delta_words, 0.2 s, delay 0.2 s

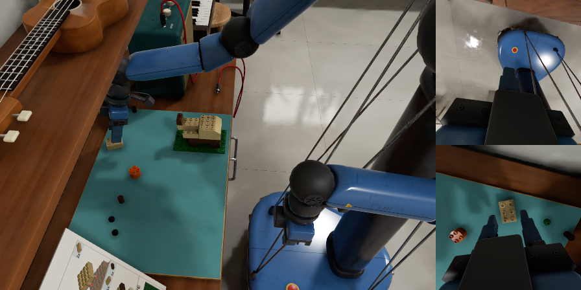R -301 748 693, -24 97 -9, -33 0 94, 45. L 167 703 333, 0 100 0, 7 0 100, 0. Base. Camera 1510, 1 76 65, 100 -1 0

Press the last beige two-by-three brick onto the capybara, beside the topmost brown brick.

R left 1 down 3 near 1 tipaway 0 L right 0 open 1 B500500500
